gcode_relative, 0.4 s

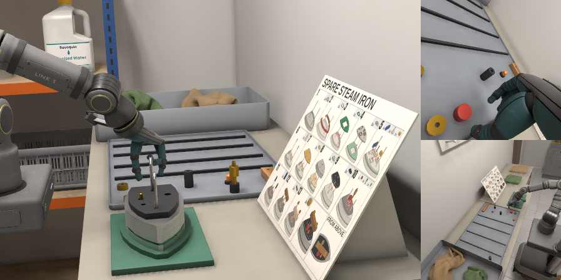R 410 -117 68, -1 0 -100, 86 51 -1, 27, tips 13 12 104, 13 66 105, 5 37 63. Base. Camera 355 -1471 467, 13 96 -24, 99 -15 -4

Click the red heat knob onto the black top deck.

G91 G1 X0.0 Y0.0 Z-0.5 A0.0 B0.0 C0.0 S26.2
